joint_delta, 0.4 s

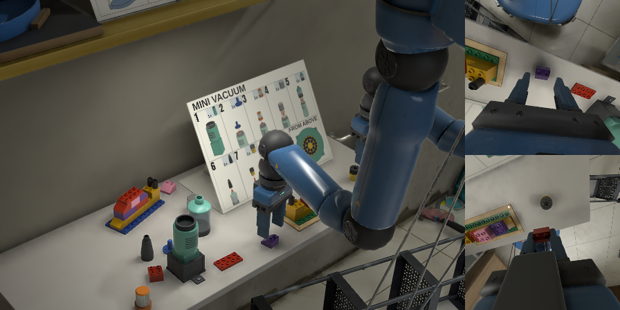R joints 9 -15 120 0 -105 10, 337 -258 105, 0 0 -100, -33 -94 0, 30. L joints -23 -1 97 0 -96 21, 405 80 52, 0 0 -100, 2 100 0, 49. Torso joints 717. Base. Camera -319 1255 1132, 49 -68 -54, -80 -60 3

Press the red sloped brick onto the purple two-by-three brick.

R458511500500490368488 B500500500
